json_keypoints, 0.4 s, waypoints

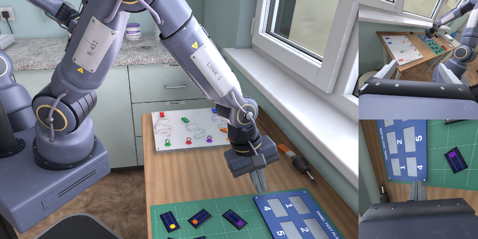R 277 -614 27, 17 -31 -93, -69 64 -34, 1. L 378 51 249, -4 -93 -38, -95 -7 29, 110. Camera -228 -743 500, 69 51 -50, 60 -80 0
{"right": {"points": [256.7, -576.7, 139.6, 284.3, -620.7, 30.9, 270.1, -607.5, 23.9]}, "left": {"points": [383.6, 162.1, 294.6, 316.2, 46.4, 268.3, 440.3, 55.7, 230.6]}}

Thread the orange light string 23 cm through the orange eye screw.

{"right": {"points": [256.1, -577.9, 138.9, 288.9, -627.3, 33.1, 264.5, -604.5, 20.8]}, "left": {"points": [383.7, 162.2, 294.5, 316.3, 46.5, 268.2, 440.4, 55.7, 230.7]}}
